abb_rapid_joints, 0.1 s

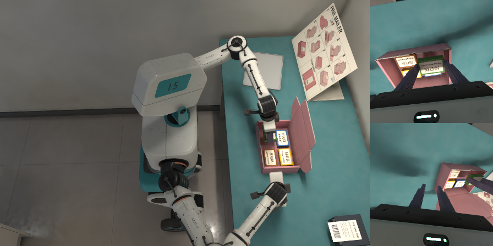R joints 114 65 -109 113 103 -58 46, 489 -205 996, 31 40 -86, -7 91 40, 39. L joints 105 22 -97 99 91 -84 77, 480 54 972, 21 1 -98, 0 100 1, 83. Torso joints 344. Base. Camera 149 -613 2329, -4 47 -88, 100 -1 -5
T_ROB_R: MoveAbsJ [113.7,64.8,-108.9,113.4,103.5,-58.1,45.7], vmax, fine, tool0;
T_ROB_R: g_MoveTo 38.9;
T_ROB_L: MoveAbsJ [104.5,21.8,-97.1,99.2,91.4,-84.1,77.0], vmax, fine, tool0;
T_ROB_L: g_MoveTo 82.9;
Set_torso [344.1];
Set_base [0.0,0.0,0.0];

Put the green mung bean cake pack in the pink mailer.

T_ROB_R: MoveAbsJ [113.5,64.9,-109.0,113.5,103.4,-57.9,45.6], vmax, fine, tool0;
T_ROB_L: MoveAbsJ [100.7,21.6,-99.7,100.2,86.8,-80.3,79.1], vmax, fine, tool0;
T_ROB_L: g_MoveTo 81.2;
Set_torso [345.9];
Set_base [-0.2,0.0,0.0];
